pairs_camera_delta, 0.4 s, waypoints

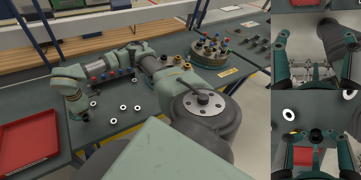R -232 120 605, 0 66 76, 2 76 -66, 36, tips 0 -26 146, 22 13 147, -23 13 146. L -341 128 173, 0 66 75, 60 -60 53, 142, tips 0 82 147, 71 -41 147, -71 -41 147. Base. Head -53 49. Camera 580, 0 -66 -75

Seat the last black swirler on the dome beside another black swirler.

R: position x=+75 y=-88 z=-1 rotation rx=+0.0 ry=-3.8 rz=-4.3 grip=-15 thumb thumb_x=+0 thumb_y=+16 thumb_z=-7 index index_x=-21 index_y=-13 index_z=-11 middle middle_x=+20 middle_y=-10 middle_z=-10 | L: position x=+1 y=+0 z=+0 rotation rx=-0.1 ry=-0.1 rz=+0.1 | base forward=+0 left=+0 turn_left=+0.0
